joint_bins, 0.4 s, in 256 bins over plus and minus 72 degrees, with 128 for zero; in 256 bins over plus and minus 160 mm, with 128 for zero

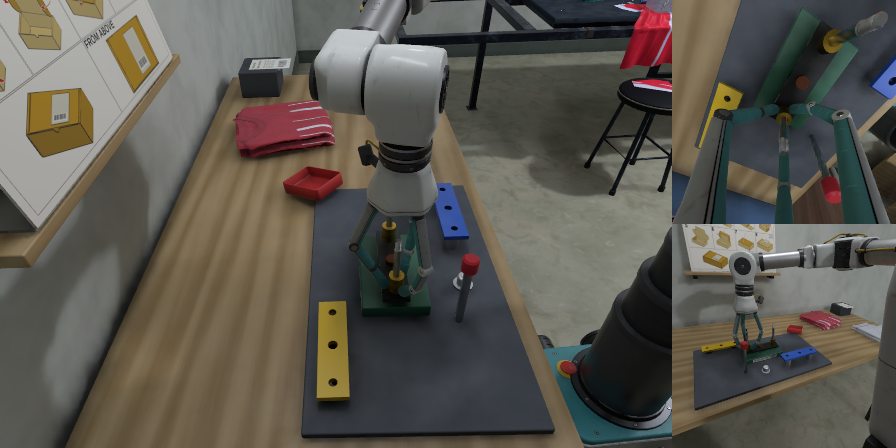R joints 92 19 -98 86 -91 81 72, 521 38 63, 0 0 -100, -100 9 0, 19, tips 0 -16 200, 14 8 200, -14 8 200. Torso joints 315. Camera 625 473 542, -4 -77 -64, -100 8 -4

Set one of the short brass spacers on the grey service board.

128 128 128 128 128 128 128 3 128 132 126 122 125 126 132 126 126 128
